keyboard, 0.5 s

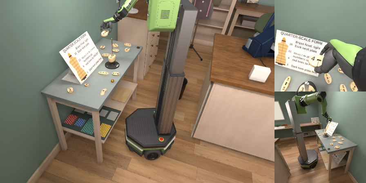R -228 726 1655, -23 91 -33, -92 -10 37, 32, tips 15 14 124, 16 79 125, 6 45 63, -10 43 55. Base. Camera 1811, 4 64 77, 100 -6 0

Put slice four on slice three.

> d50 f3 s35 l3 x15 index -1 0 1
